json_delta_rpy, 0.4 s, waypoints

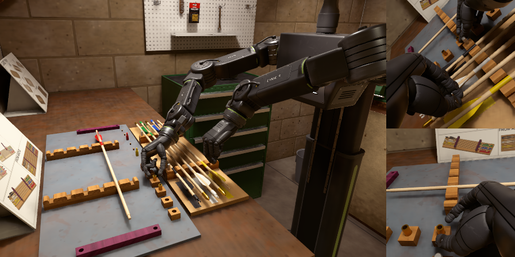R 676 25 41, 19 71 -68, 97 -26 0, 10, tips 12 23 104, 13 55 105, 5 37 63, -8 34 55, -18 32 50. L 520 88 82, 0 0 -100, -100 0 0, 0, tips 13 -35 104, 20 -43 105, 5 -41 105, -8 -34 51, -18 -34 46. Base. Camera 877 690 445, -41 -84 -36, -90 43 1

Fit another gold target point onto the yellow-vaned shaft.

{"right": {"position": {"x": 1.5, "y": 6.7, "z": -6.7}, "rotation": {"roll": 0.0, "pitch": -0.1, "yaw": -0.2}, "thumb": {"thumb_x": 0.1, "thumb_y": 0.4, "thumb_z": 0.0}, "index": {"index_x": -1.0, "index_y": -0.1, "index_z": 0.0}, "middle": {"middle_x": -0.1, "middle_y": -0.1, "middle_z": 0.0}, "ring": {"ring_x": -0.1, "ring_y": -0.3, "ring_z": -0.4}, "little": {"little_x": 0.1, "little_y": 0.3, "little_z": -0.3}}, "left": {"position": {"x": -0.2, "y": -0.1, "z": 0.1}, "thumb": {"thumb_x": 0.0, "thumb_y": -3.3, "thumb_z": -1.1}, "index": {"index_x": -0.5, "index_y": 1.8, "index_z": -0.7}, "middle": {"middle_x": -0.1, "middle_y": 1.8, "middle_z": -1.0}, "ring": {"ring_x": 0.0, "ring_y": -0.1, "ring_z": -0.2}, "little": {"little_x": 0.2, "little_y": 0.0, "little_z": 0.1}}}
